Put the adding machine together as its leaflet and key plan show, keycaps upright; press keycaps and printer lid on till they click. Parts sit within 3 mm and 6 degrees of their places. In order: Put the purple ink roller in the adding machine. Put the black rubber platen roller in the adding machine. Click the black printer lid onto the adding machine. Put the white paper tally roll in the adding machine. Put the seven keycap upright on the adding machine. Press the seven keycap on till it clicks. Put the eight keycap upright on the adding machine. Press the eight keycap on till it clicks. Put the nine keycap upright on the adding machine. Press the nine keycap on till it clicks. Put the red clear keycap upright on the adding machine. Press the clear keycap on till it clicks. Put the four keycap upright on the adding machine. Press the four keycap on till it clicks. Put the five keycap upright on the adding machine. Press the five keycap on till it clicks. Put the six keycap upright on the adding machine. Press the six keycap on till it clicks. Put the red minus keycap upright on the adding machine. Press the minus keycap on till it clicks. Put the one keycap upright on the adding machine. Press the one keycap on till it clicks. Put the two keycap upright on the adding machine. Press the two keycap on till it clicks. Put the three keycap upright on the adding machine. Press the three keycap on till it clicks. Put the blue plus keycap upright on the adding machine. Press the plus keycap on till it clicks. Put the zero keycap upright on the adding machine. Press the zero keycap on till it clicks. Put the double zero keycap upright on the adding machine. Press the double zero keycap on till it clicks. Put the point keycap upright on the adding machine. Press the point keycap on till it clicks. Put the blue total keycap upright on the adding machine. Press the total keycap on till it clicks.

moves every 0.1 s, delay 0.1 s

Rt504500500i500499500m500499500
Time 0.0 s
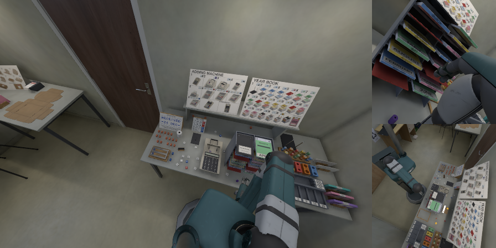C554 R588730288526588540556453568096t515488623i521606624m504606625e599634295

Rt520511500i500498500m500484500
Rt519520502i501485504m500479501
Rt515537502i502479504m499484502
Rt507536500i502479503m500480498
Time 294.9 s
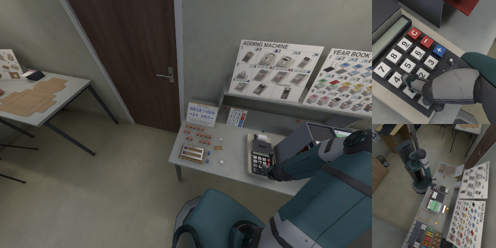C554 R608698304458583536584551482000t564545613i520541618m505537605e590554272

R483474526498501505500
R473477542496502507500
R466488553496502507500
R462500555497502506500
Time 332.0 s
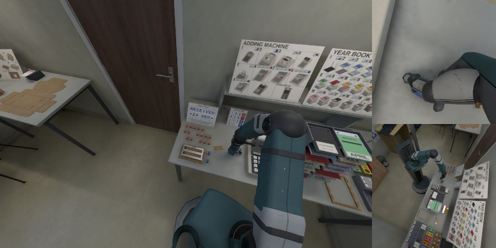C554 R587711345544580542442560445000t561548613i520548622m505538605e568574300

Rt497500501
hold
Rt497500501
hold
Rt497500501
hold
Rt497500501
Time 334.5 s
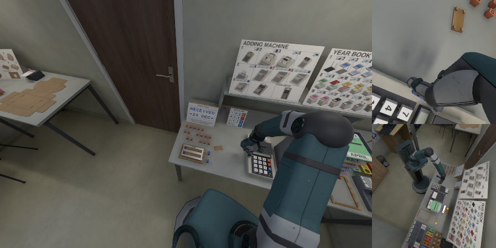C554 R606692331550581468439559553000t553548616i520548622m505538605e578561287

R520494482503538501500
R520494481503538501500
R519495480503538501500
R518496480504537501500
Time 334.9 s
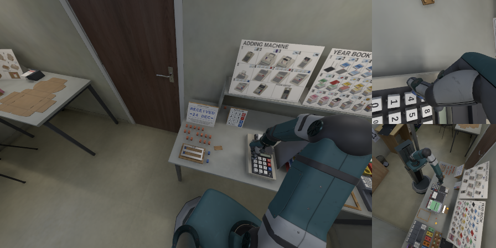C554 R613690323525583451475555580000t553548616i520548622m505538605e584559282

R517496479504537501500
R517496479504538502500
R515497479504538502500
R514498479504537502500
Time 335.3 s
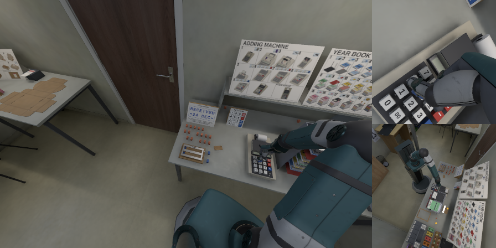C554 R619688314496586450520550584000t553548616i520548622m505538605e588556275

R513499478505537501500
R512500478505537501500
R510501479505538502500
R509502480506537502500
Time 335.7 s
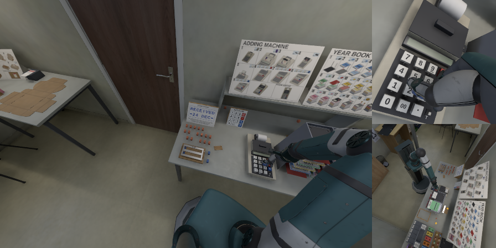C554 R623688306470589465560546566000t553548616i520548622m505538605e591553269

R507504480506537502500
R505505481506537502500
R504508482507537502500
R503510484507537502500
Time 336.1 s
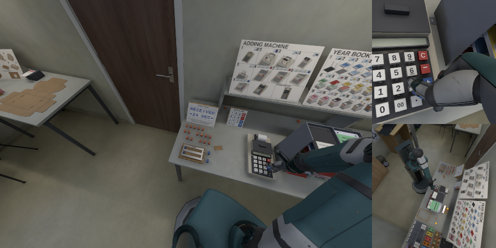C554 R624690300457590490583544535000t553548616i520548622m505538605e593552265

R502511485507535502500
R501510487507533502500
R501510489507528502500
R501509492505522501500
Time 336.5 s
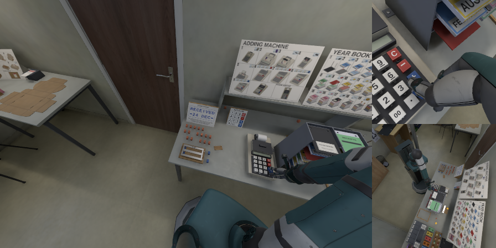C554 R625694295458587525589545491000t553547616i520548622m505538605e596554263

R501510495503513501500
R500511497
hold
R500503499
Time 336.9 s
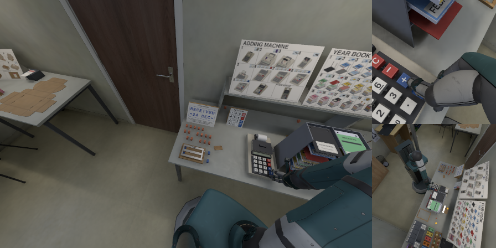C554 R625698294462586535586547479000t553547616i520548622m505538605e599556264

hold
R500500500
hold
R500500500500499499500
R499500500500497499500
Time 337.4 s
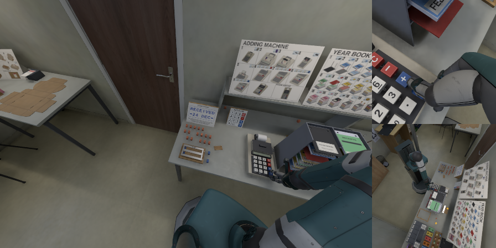C554 R625699294462586535586547479000t553547616i520548622m505538605e599556264

R499501500
R499502500
R500502500
R501501501
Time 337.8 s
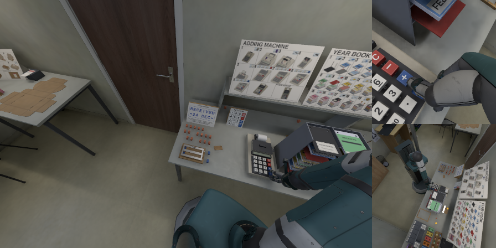C554 R625699294462586534587546481000t553547616i520548622m505538605e599557264

R502501501
hold
R500501500
R499501499
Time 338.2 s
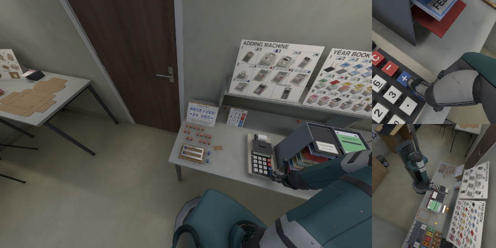C554 R625700294462586534587546481000t553547616i520548622m505538605e600557265

hold
hold
hold
Rt501497501
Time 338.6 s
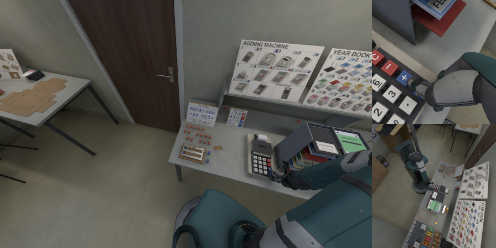C554 R625700294462586534587546481000t553547616i520548622m505538605e600557265

hold
hold
Rt501497501
hold
